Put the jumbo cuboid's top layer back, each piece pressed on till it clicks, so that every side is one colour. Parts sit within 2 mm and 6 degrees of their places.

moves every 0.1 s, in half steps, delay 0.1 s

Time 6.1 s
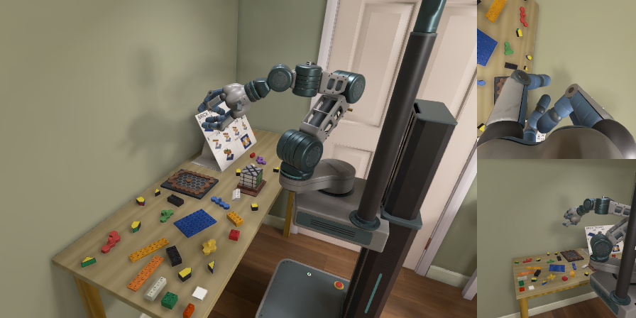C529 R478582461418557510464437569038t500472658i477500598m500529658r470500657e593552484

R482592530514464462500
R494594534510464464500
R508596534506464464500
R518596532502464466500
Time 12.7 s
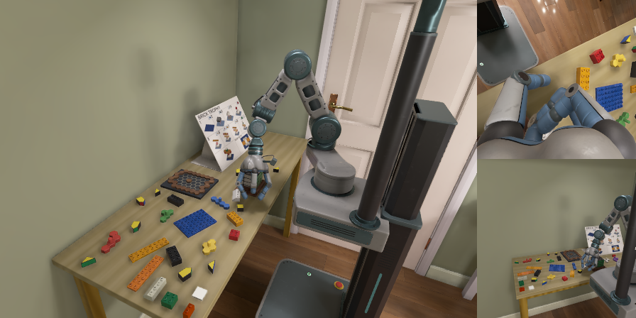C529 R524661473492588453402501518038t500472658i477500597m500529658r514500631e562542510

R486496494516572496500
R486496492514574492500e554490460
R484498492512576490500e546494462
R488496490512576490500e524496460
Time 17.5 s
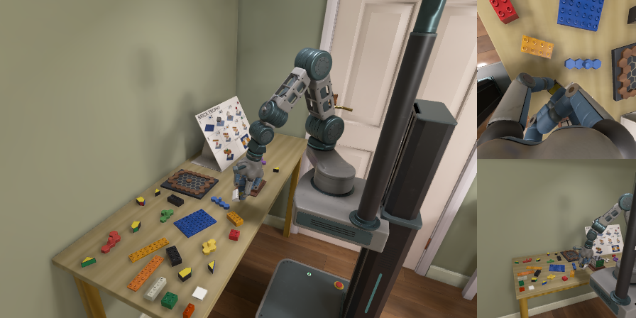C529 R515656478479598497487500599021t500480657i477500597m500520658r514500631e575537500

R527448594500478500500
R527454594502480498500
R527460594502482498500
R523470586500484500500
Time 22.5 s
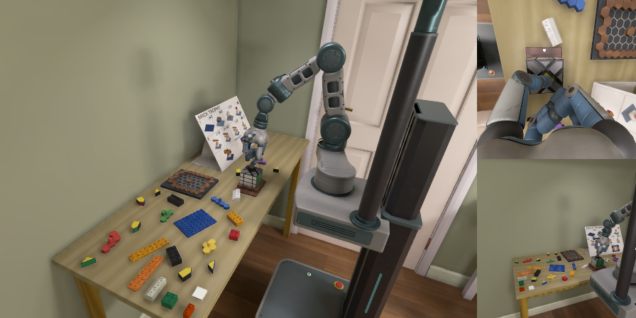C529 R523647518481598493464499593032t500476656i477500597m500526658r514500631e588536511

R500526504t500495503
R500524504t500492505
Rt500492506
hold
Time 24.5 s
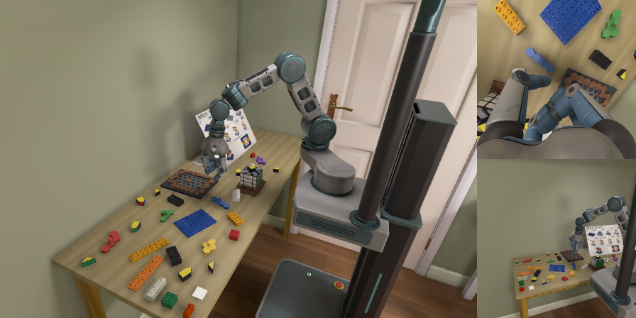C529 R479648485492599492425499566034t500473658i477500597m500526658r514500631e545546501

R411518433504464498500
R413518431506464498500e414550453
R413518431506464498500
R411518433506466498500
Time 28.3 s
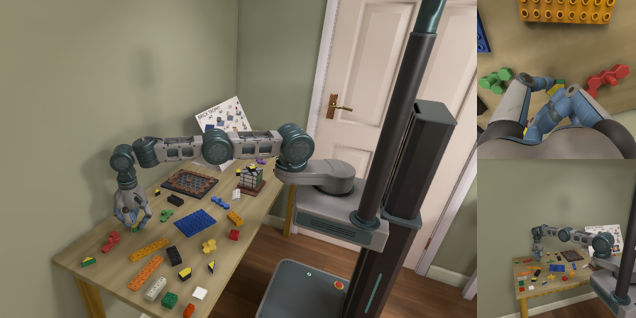C529 R419671439500600500400500502023t500479658i477500597m500522658r514500631e490599453

Rt500502499m500496498
Rm500494498
Rt500503498m500494497
Rm500493497
Rt500504498
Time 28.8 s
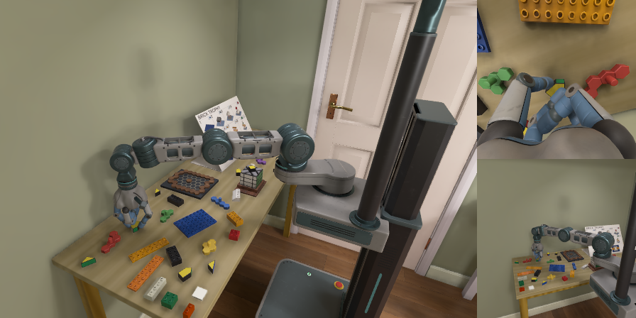C529 R419671439500600500400500502022t500479657i477500597m500520657r514500631e490599453

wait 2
R500486500
R502470502
R514452508502498500500e512434518
R532442518e524402534
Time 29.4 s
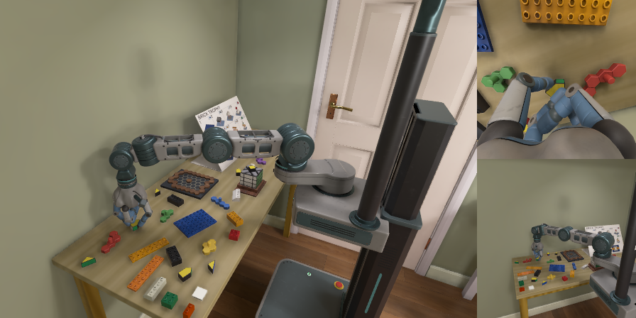C529 R420667439500600500400500501022t500479657i477500597m500520657r514500631e491593454

R558446534500496500500e540382552
R580456547498494500500
R592466551498492498500
R596474551500492498500
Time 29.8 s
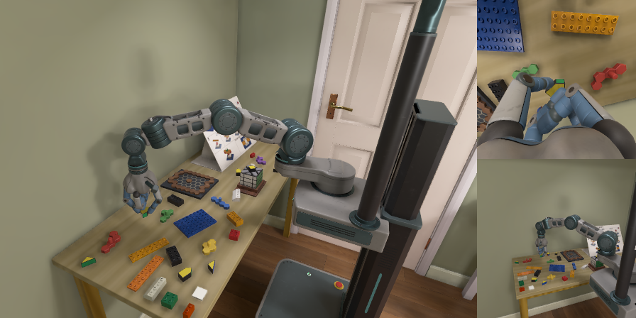C529 R432657447499600500400499498022t500480657i477500597m500520657r514500631e502569467

R594480551500490498500
R596482553500490496500
R596482555500490496500
R594484553500490498500
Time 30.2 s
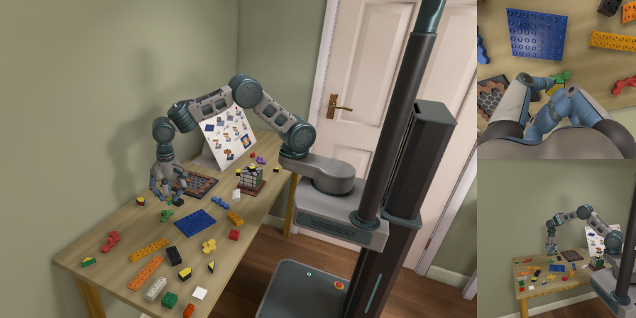C529 R452652458499600500400499491022t500480657i477500597m500520657r514500631e517554478

R594484553500488498500
R594482553500488498500
R592482553500488496500
R592482553500488496500
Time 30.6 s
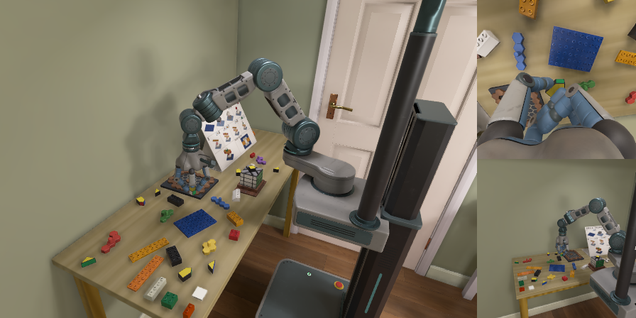C529 R472648470498600500401498483022t500480657i477500597m500520657r514500631e534544487

R592484553500490498500
R594482553500490498500
R594482553500490498500
R592482553500490498500
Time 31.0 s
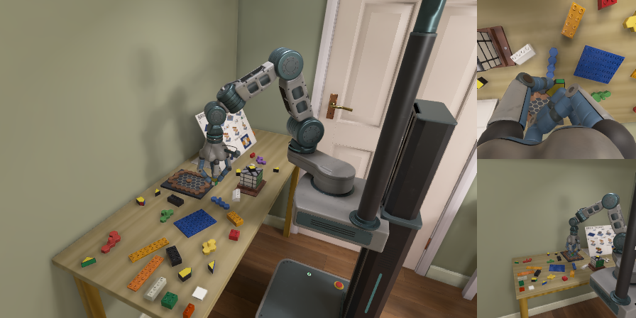C529 R491645481499600500403499475022t500480657i477500597m500520657r514500631e552538496

R592484553500490498500
R592484553500490496500
R590488553500492496500
R586492551500492498500
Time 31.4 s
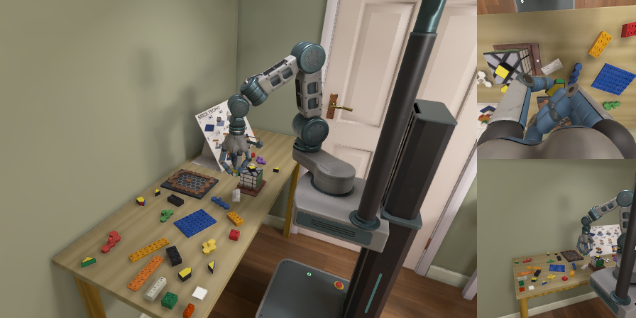C529 R508641491499600500405499469022t500480657i477500597m500520657r514500631e567535501

R578500547
R566508541500496498500
R542522530
R524532520e500504510
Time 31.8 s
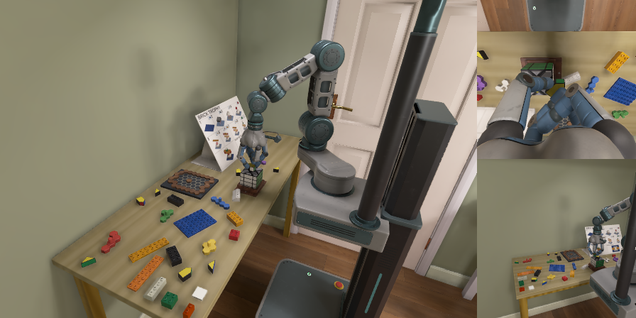C529 R526642502499600500406499465022t500480657i477500597m500520657r514500631e584534506

R508530510e488506508
R504524504e488506504
hold
R498504500
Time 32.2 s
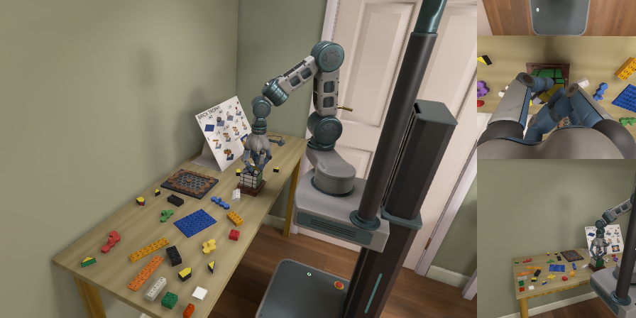C529 R528648504500600500406500465022t500480657i477500597m500520657r514500631e582535507

hold
hold
R500500500
R500502502
R500504504500498500500
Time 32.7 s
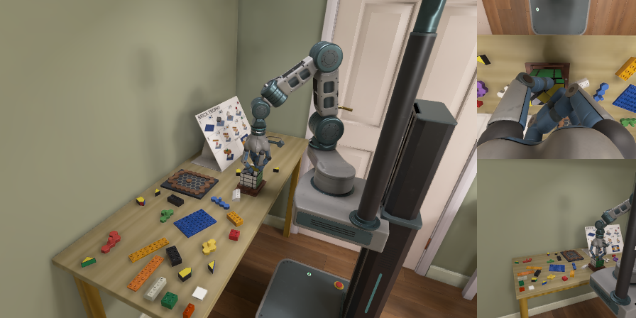C529 R528648504500600500406500465022t500480657i477500597m500520657r514500631e582535507

R498504504
R498502504
R498502504
R500504502
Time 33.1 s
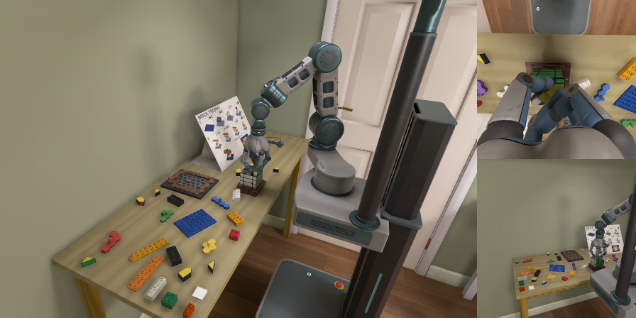C529 R528649505500600500407500464022t500480657i477500597m500520657r514500631e581535507

R500504500
R500504500
R500504500
R500506500
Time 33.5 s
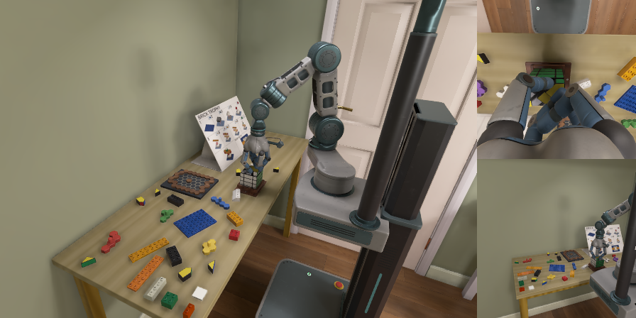C529 R528649505500600500407500464022t500480657i477500597m500520657r514500631e580535507

hold
R500502500
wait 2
Rt500492500m500507499
Rt500489500
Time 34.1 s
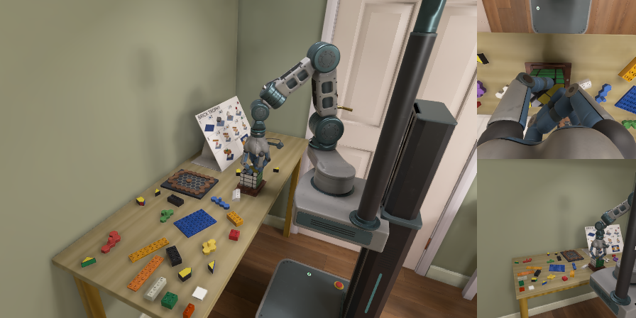C529 R528650505500600500407500464022t500480657i477500597m500520657r514500631e580535507

Rt500487499
Rt500497500m500505500
Rt500503501m500502501
Rt500506501m500500501
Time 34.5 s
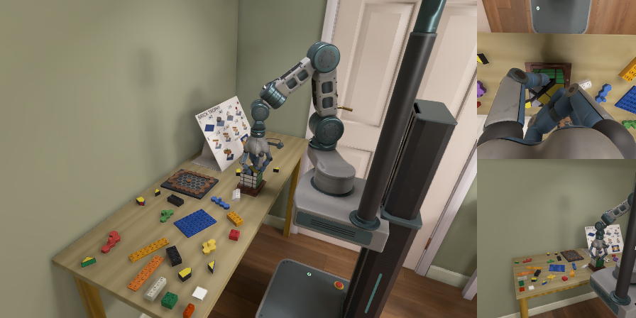C529 R528650505500600500407500464040t500469657i477500597m500527656r514500631e580535507

hold
hold
hold
R500490500500500498500
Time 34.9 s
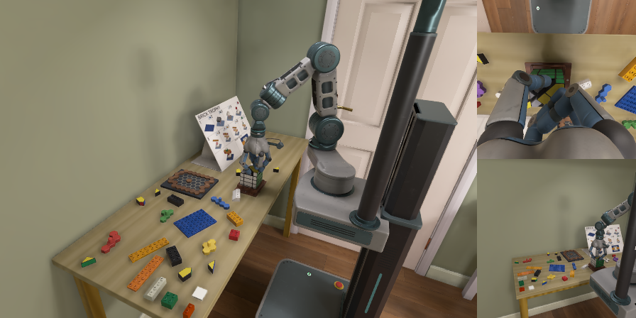C529 R528650505500600500407500464034t500474657i477500597m500527657r514500631e580535507

R498482500500500496500
R490480498502500492500
R482484496504500488500
R474492494506500486500
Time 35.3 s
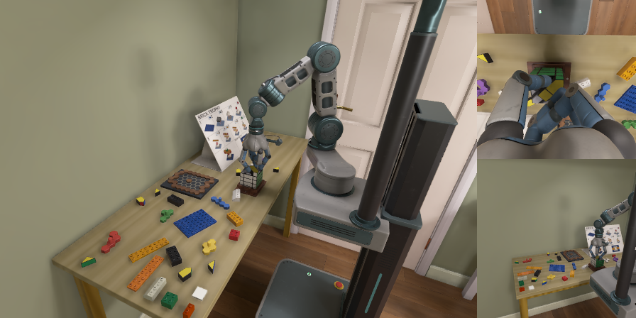C529 R526646505506600501407506464034t500474657i477500597m500527657r514500631e578535507

R474500494506500486500
R478506494504500490500
R482510496502500494500
R490512498
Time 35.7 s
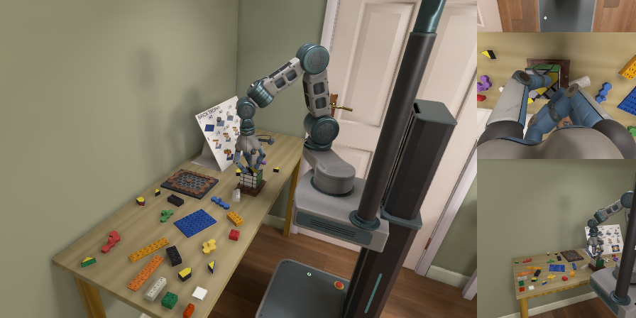C529 R521647503513599504408514464034t500474657i477500597m500527657r514500631e568537505

R498512500
R500512500
R500518502
R498522502t500498501
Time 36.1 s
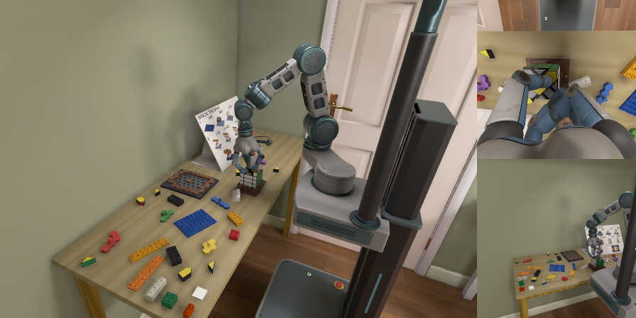C529 R521648504514599505408515464033t500475656i477500597m500527657r514500631e566537505

R498526502t500497503
Rt500496504
R498524502t500495505
Rt500495505
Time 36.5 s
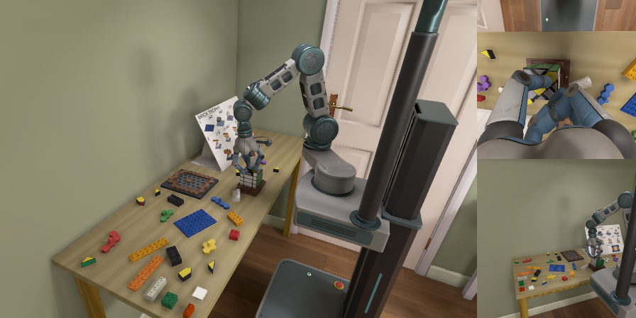C529 R521649504516599505408516465033t500475657i477500597m500527657r514500631e565538505

Rt500494505
Rt500494505
R500520504t500493504
R500508504t500492503
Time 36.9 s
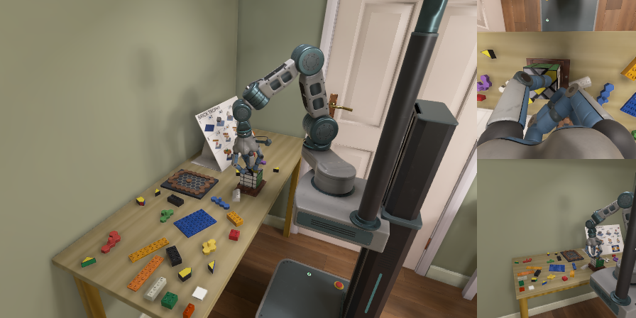C529 R521648503516599505408517464034t500474659i477500597m500527657r514500631e565538504

R490492500t500492501
R472474496500498508500t500494499
R444470486500494508500t500501497
R416484477502492506500t500505497
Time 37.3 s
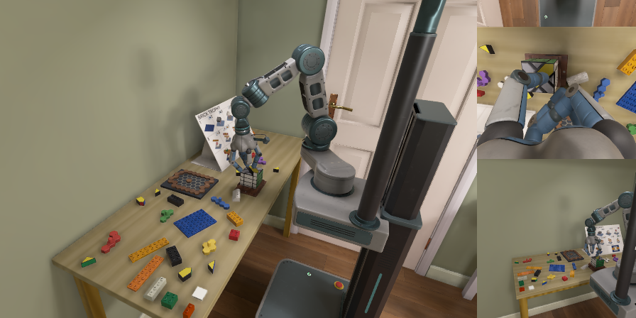C529 R515644502512599505408513463040t500468659i477500597m500527657r514500631e565537504

R398502473504492504500t500506499
R396512471504490506500
R398516471504488508500
R398518473504486508500
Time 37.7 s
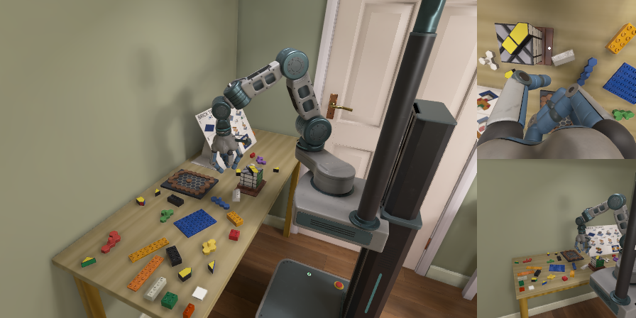C529 R493645496509599508411511456034t500473658i477500597m500527657r514500631e548542499

R396520473504486508500
R396520473504486510500
R398518473504486510500
R398518471504486510500
